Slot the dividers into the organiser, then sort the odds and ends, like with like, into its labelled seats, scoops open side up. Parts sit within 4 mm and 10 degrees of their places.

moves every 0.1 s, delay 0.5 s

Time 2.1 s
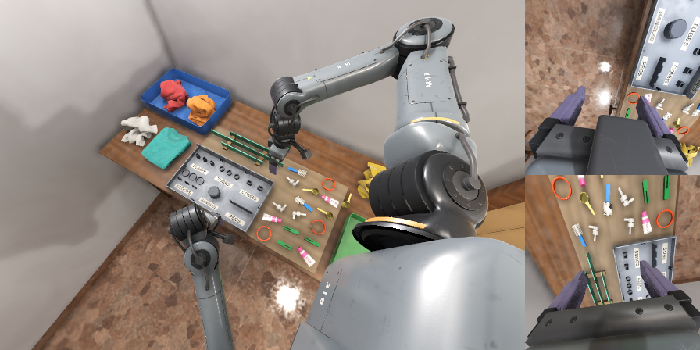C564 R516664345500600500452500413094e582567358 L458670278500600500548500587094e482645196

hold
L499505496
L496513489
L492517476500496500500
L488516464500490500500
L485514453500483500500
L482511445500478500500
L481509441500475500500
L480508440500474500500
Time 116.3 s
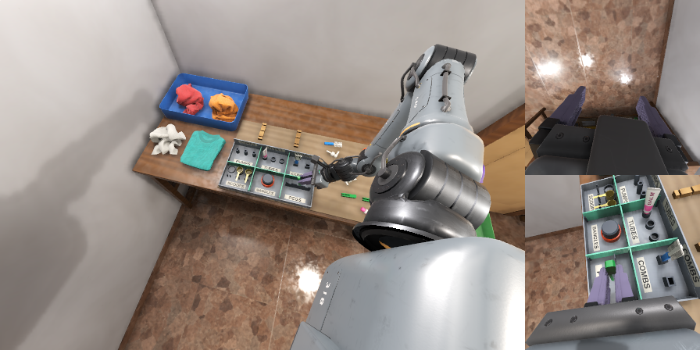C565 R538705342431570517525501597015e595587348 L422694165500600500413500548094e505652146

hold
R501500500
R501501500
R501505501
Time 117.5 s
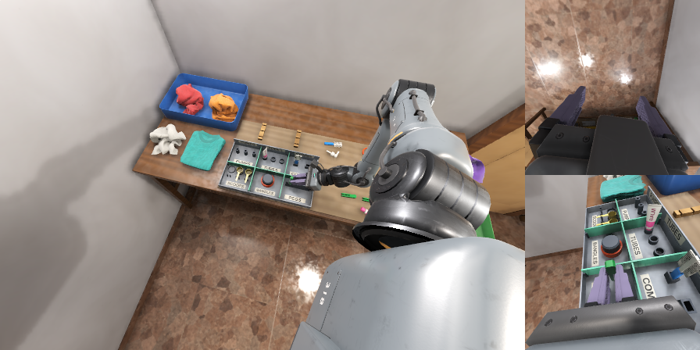C565 R534713343423560519524500597015e591599346 L422694165500600500413500548094e505652146

R500507500
R501504500
hold
hold
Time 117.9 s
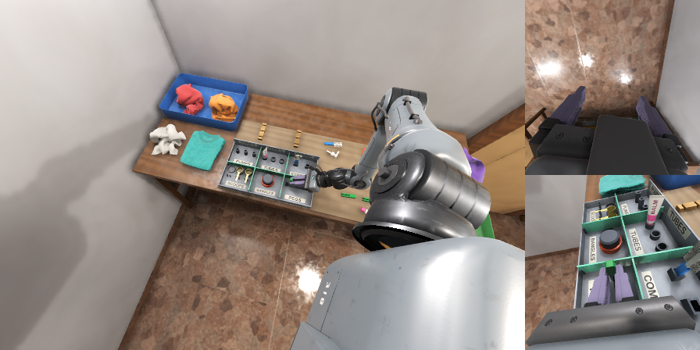C565 R534719343423560520524500597015e590604345 L422694165500600500413500548094e505652146

hold
R500501500
R500503500500500500510
hold
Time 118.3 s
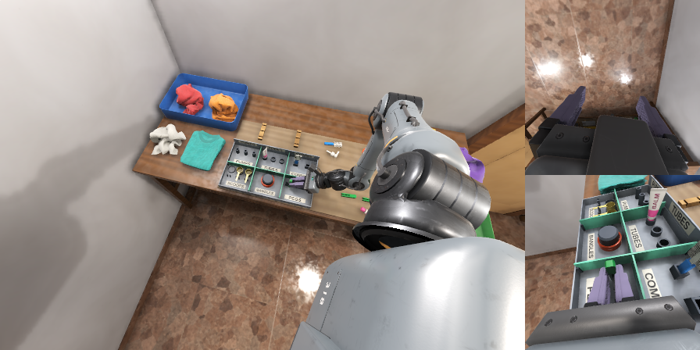C565 R534721343423561520525500597015e590606344 L422694165500600500413500548094e505652146

hold
hold
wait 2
R508494498
R516487496
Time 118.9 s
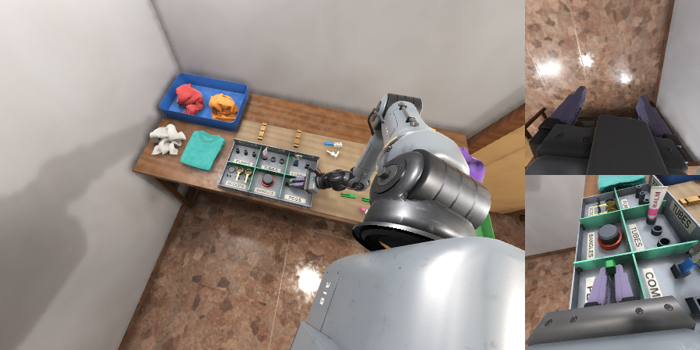C565 R534721343423560520524500597024e589607344 L422694165500600500413500548094e505652146

R523481496500500497500
R529478497501500491511
R539482502502499481500
R548489506502498472500
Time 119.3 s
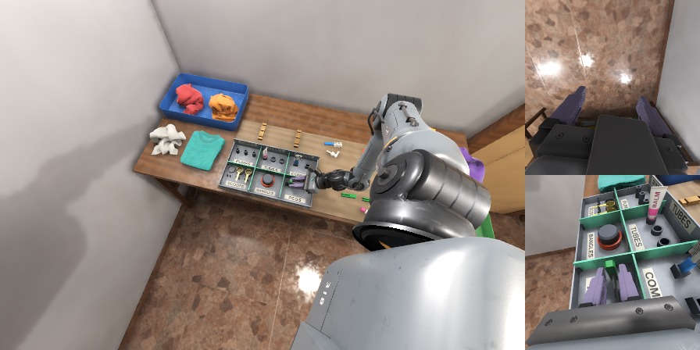C565 R536720343423560520525500597025e590606344 L421694165499600500413500548094e505652146

R554495508502498467500
R557499509501497465500
R557501509499496464500
R559501510498496463500
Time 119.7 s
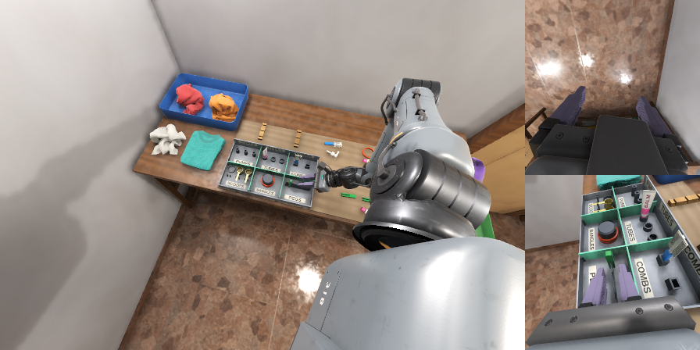C565 R549712342433571521524495597025e595591347 L422694165500600500413500548094e505652146

R559502511497496464500
R558504511495496464500
R554507510494496464500
R547510509493496465500
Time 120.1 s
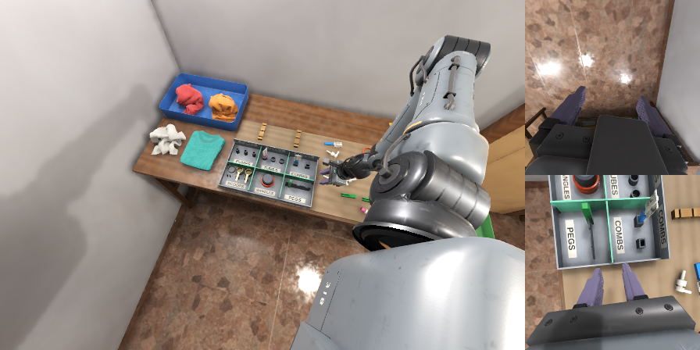C565 R574711346476595520513483598036e600571348 L422694165500600500413500548094e505652146

R535515507492497467500
R523518504493498470500
R510518501495499480500
R503516500498500491500
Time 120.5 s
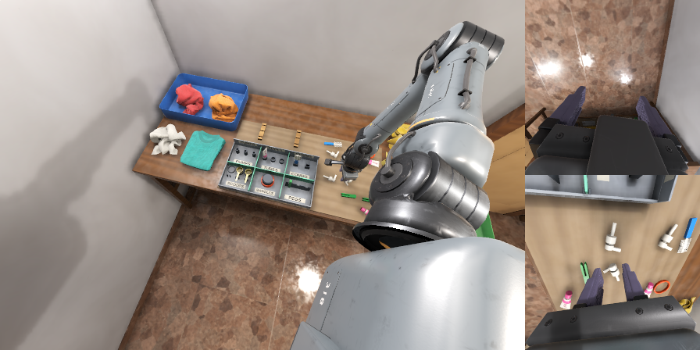C565 R599712350528595514498487599036e598572349 L422694165500600500413500548094e505652146

R501510500500500497500
R500504500
hold
hold
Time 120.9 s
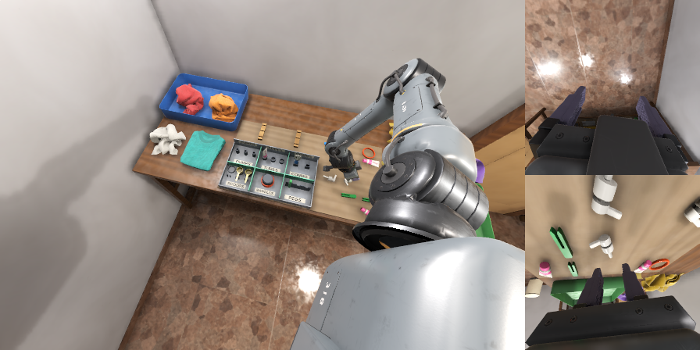C565 R610719352563577506491499600036e588594350 L421694164499600500413500548094e505652146

hold
hold
R500507499500498500500e494506500
R500514499500496500500
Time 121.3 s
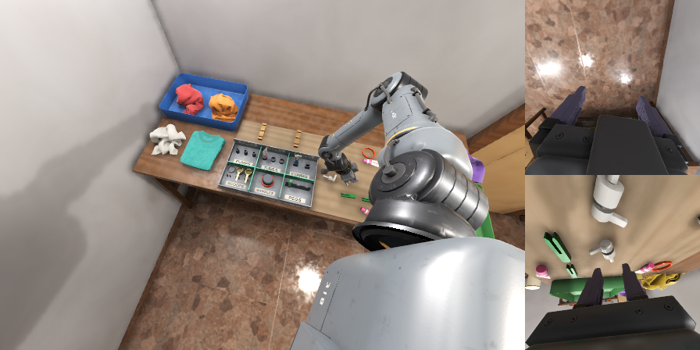C565 R611721352565576506491500600036e586597350 L422694165500600500413500548094e505652146

R499517499500497500500
R500516500
R500512500
R500508500
R500504500
hold
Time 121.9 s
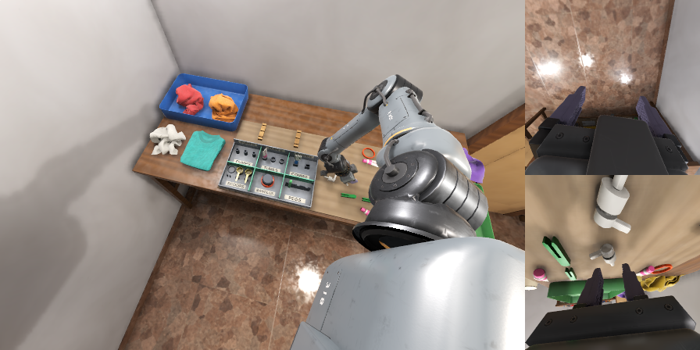C565 R610726352565576509487500599036e583602349 L422694165500600500413500548094e505652146

hold
R500500500500500500480
hold
hold
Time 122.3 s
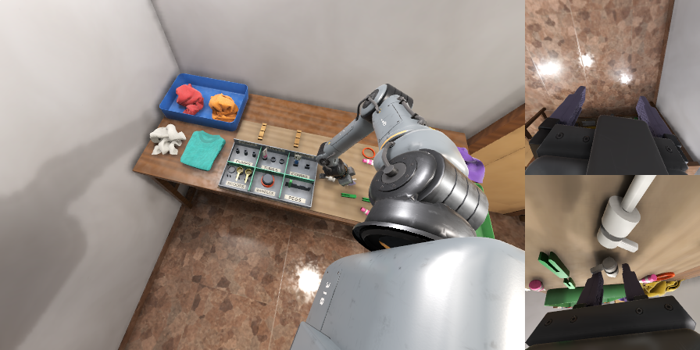C565 R611731352565575509487500599036e582605348 L422694165500600500413500548094e505652146

hold
hold
hold
R500500500500500500492
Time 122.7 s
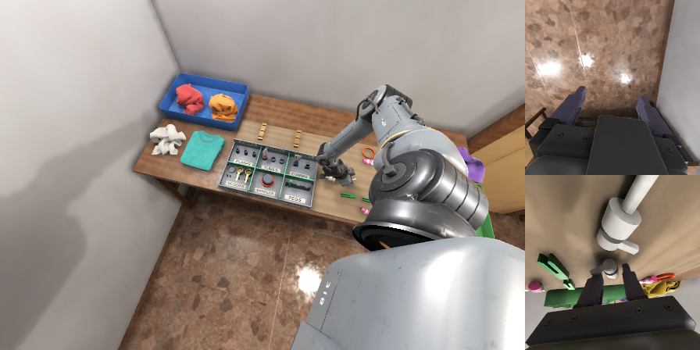C565 R611731352565576509487500599035e582605348 L422694165500600500413500548094e505652146

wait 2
R500489500
R499476501
R498463502501500500500
R493455502504502501500
R477455507510505504500
R460460512515508506500
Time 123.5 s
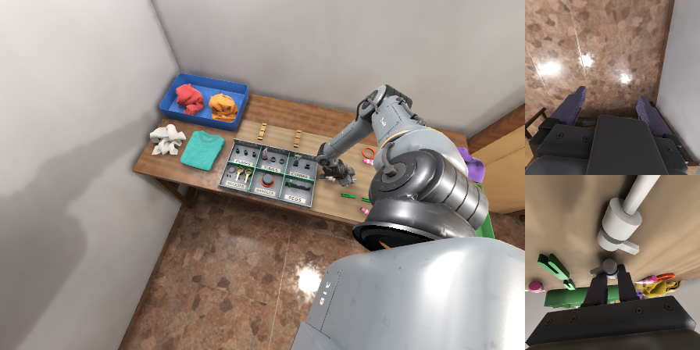C565 R611730352565575509487500599022e583603348 L422694165500600500413500548094e505652146

R446471516520511509500
R439481518523513511500
R437489519524514512500
R435493519524514514500
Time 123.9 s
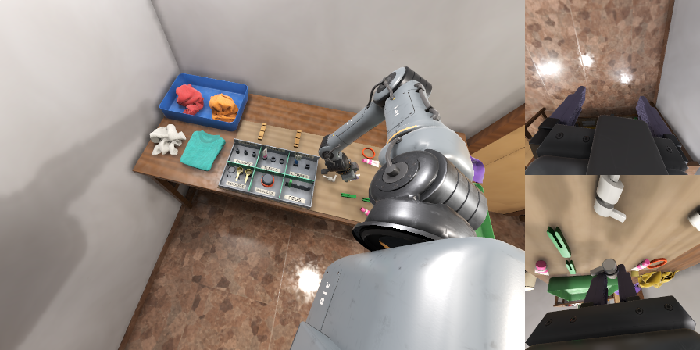C565 R608713353564576511489495599022e589588351 L422694165500600500413500548094e505652146

R434495519522514516500
R434496519521514517500
R435498519521514518500e470518503
R435499518520514519500
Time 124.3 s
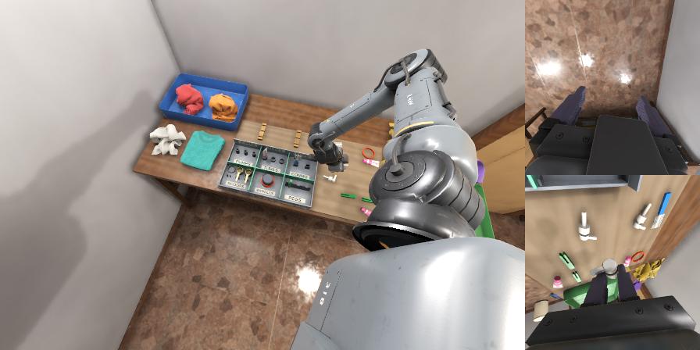C565 R584701360555580525509464593022e587587352 L422694165500600500413500548094e505652146

R435499519519513520500
R436500518518513520500
R435501518517513522500
R434501518516513523500
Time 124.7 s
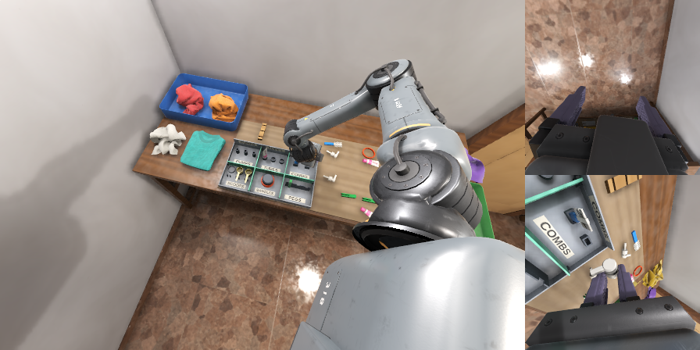C565 R555699368543580541539442572022e576595354 L422694165500600500413500548094e505652146

R435501518514512524500
R435502518513512525500
R436504518513511526500
R436506517512510526500e472506494
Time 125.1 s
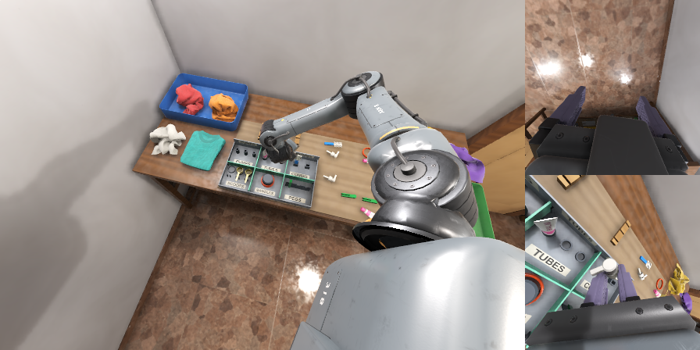C565 R526699376529577557569443543022e562603353 L422694165500600500413500548094e505652146

R438510516509508523500
R443515515507506519500
R460524511504504513500
R478532506502501507500
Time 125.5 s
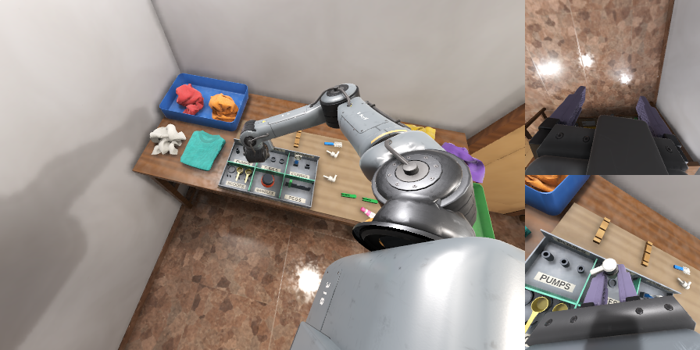C565 R497700385513572569593466517022e550609350 L422694165500600500413500548094e505652146

R492529503
R499522500500499501500
R501513500
hold
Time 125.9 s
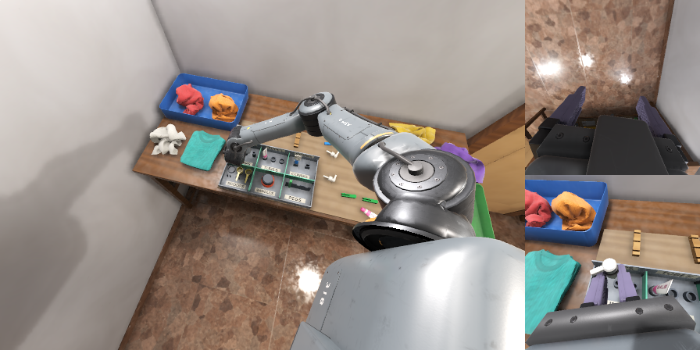C565 R471705391501564577600496502022e534613345 L422694165499600500413500548094e505652146

hold
hold
hold
hold
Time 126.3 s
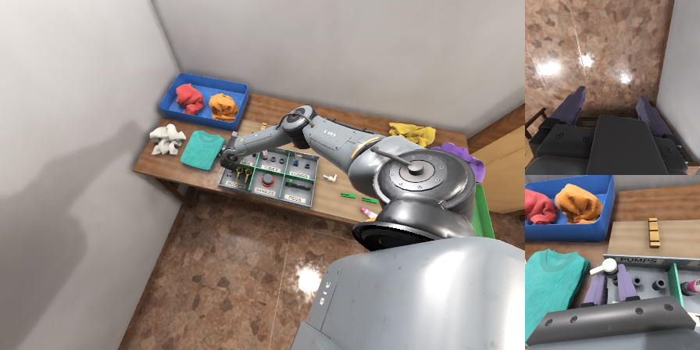C565 R468716392499563577600500501022e529617340 L422694165500600500413500548094e505652146

R501501501
hold
hold
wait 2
R500501499
